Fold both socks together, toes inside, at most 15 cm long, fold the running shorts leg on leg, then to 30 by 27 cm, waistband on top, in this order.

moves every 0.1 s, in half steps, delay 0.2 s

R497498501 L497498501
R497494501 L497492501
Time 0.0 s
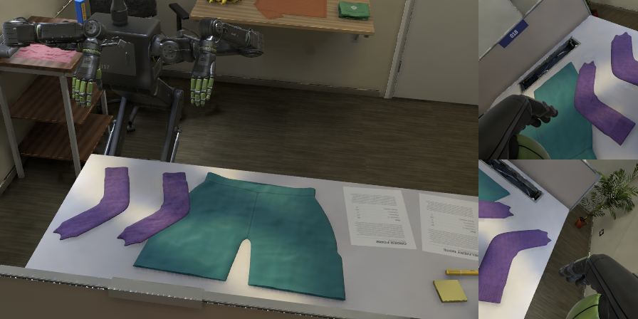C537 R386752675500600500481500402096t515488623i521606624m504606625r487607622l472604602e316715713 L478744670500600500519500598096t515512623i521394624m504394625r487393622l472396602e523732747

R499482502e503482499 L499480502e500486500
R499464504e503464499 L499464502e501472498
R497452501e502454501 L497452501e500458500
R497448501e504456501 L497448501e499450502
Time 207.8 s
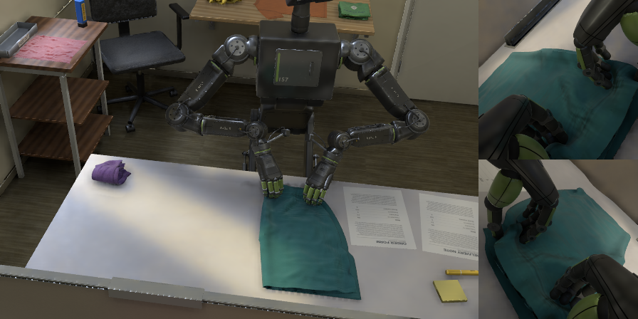C537 R546817631510600499536496407026t515524625i521565626m504566625r488567621l473565609e461775681 L577817625491600502555504583024t515476625i521439626m504435625r488436621l472434609e667767668

R501504496t499507500i500493500m500495500r500496500l500495500 L497502497t500492499i500507499m500505500r500505500l500505500
R501504496t499508499i500493499m500495500r500496500l500495500 L497502497t500492499i500508499m500506500r500505500l500506500
R501504496t499509499i500492499m500495500r500495500l500495500 L497502497t500492499i499508498m500506499r500505500l500506500
R501504498t499509499i500492499m500495500r500495500l500495500 Lt500492499i499508498m500506499r500505500l500506500
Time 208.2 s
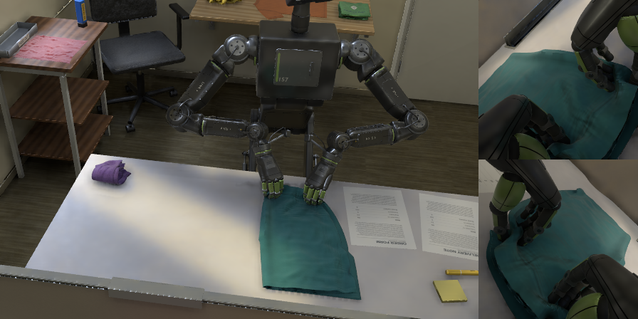C537 R547817629510600499536496407015t516529625i521558626m504561625r488562621l472558609e461775680 L576817624491600502555504583012t515471625i522446626m504441626r488442622l472441609e666767668

Rt499503499m500495500r500495500l500495500 Lt500498499m500506499r500505500l501506500
Ri500492499m500494500r500495500l500495500 Li500502499m500505500r500505500l501506500
Ri500497499m500494500r500494500l501496500 Lt500497499m500506499r500506500
Rm500494499r500494500 Lm500506499r500506500
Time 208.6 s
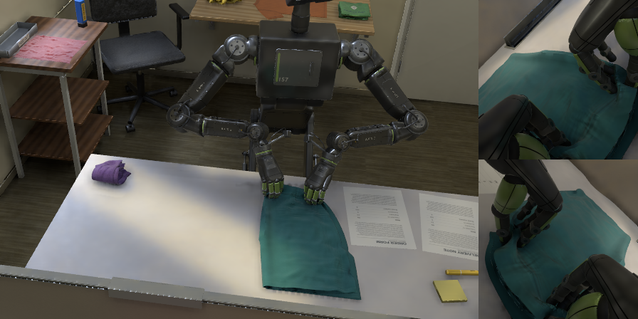C537 R547816629510600499536496407010t516530625i521553626m504557626r488557622l472552609e462775680 L575817624491600502555504583009t515472625i521450626m504445626r487447622l472449610e666767667

Rt500515496i499493497m500497498r500491499 Lm500507499
Rt503534487i498483493m501492496 Lt501486497i499506498m501503498
Rt506548474i497474487m501488493 Lt503466488i498516493m501508495
Rt506549470i497471484m501486492r502491495 Lt506451475i497524487m502512493
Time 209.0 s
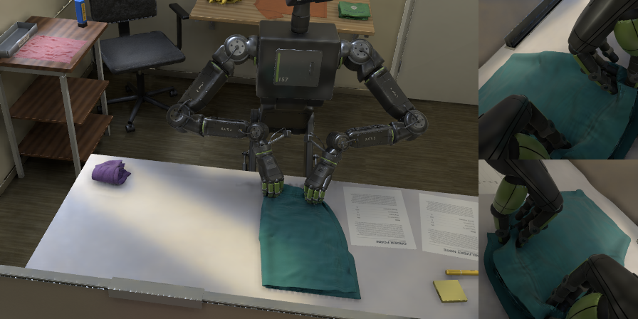C537 R547816629510600499536496407004t516534625i521553626m504554626r487552623l473549609e462775680 L575817624491600502555504583006t515471625i521452625m504449625r487453622l473451609e666767667

Ri497470484r502490495 Lt507449469i496528483m501514492
Ri496469483m501485492r502492496 Lt507449469m502514492
Rt506548470 Li496529483
Ri496468483m501485492 Lm500515492
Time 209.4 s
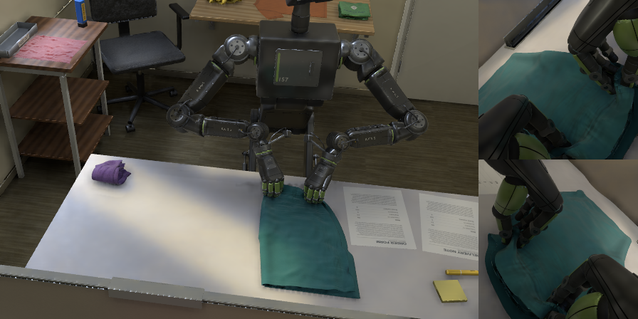C537 R547816629510600499536495407003t517535624i522553626m505554625r487549622l473549609e462775680 L575817624491600502555504583002t516467625i522450625m505450625r487453622l473451609e666767667

Lt507450469m501515492
Rt506549469m502484492
Ri496468482
R497504503 L502502501
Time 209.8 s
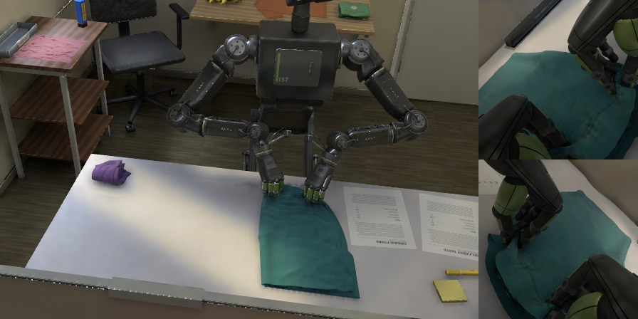C537 R547816629510600499536495407002t516535624i522552626m502552625r488548621l473549609e462775680 L575817624491600502555504583002t516467625i521450625m504450625r487453622l473451609e666767667

R499498502 L503494499t507449469
R500490500 L503486499
R499482497 L501480496m501515491
R500478496 L499478497e502486490
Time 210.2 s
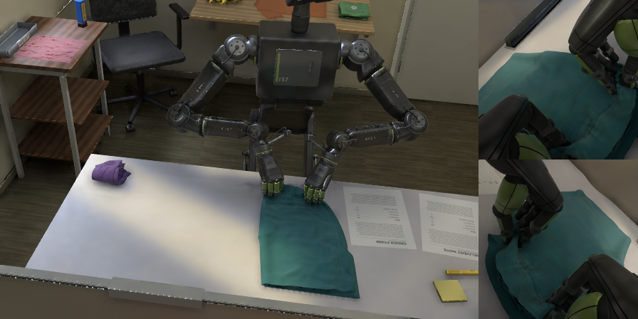C537 R547816629510600500536496407002t517535624i522552626m504553625r488548621l473549609e462775679 L575816624491600502555503583002t516467625i521450626m504450626r487453622l473451609e666767667

R500476496 L499478497
R500474494 L500476494499498502500
R499474491498500499500 L501476492
R498472488499500497500 L501474492499498502500
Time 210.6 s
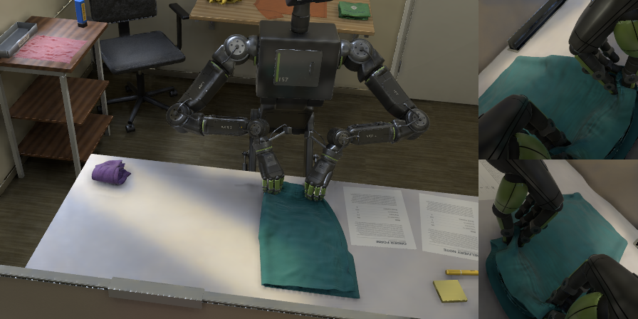C537 R547811627510600500536496407002t517535624i522552626m504553625r488546620l473549609e462773677 L575811622491600502555504584002t516467625i521450626m504451625r487453622l473451609e667764665

R497472486498500495500 L503474488499496504500
R498472484 L503474486498494506500
R498470484495500496500 L502474486498494506500
R498472484495500496500 L501476487498496506500
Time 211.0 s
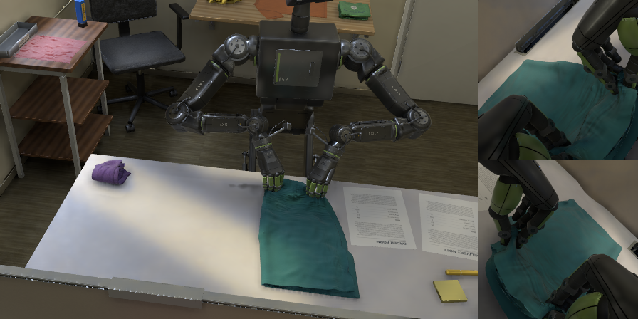C537 R546805624512599498536494407002t517535624i522552626m504553625r488546620l473549609e461771675 L576806619488599500552506585002t516467625i521450626m504450626r487453622l473451609e667762665

R497484490 L502486494
hold
R499498502 L500498500
L500498500498500499500
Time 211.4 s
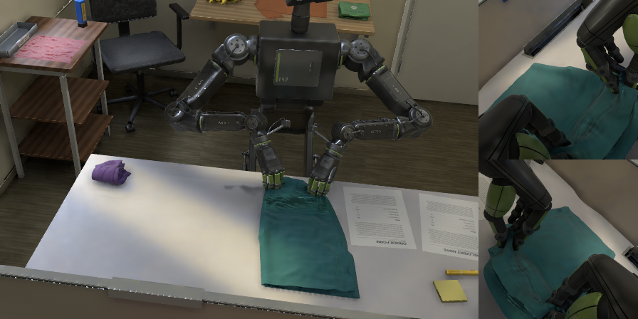C537 R546802621514599496536491407002t517535624i522552626m504553625r488546620l473549609e461770675 L576803617485599499550508586002t516467625i521450626m504450626r487453622l473451609e668762664

hold
hold
R500486494499500497500 L500488496499498502500
R500476485500502496500 L500478489499496504500
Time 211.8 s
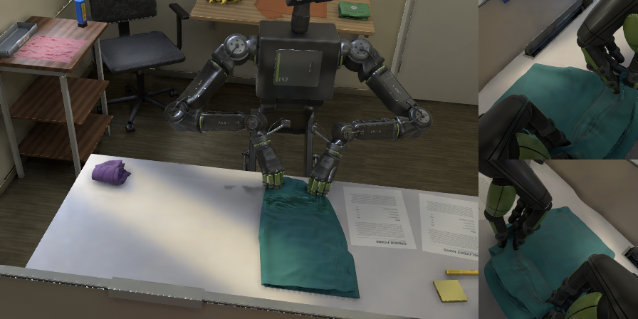C537 R546802621514599496536491407002t517535624i522552626m504553625r488546620l473549609e461770675 L576803617485599499550509586002t516467625i521450626m504450626r487453622l473451609e668762664

R499472480500502496500 L500474485500494504500
R499472480 L500474483500494504500
R499472480499500497500 L502476484
R499474480499500497500e499484487 L502478486499496502500
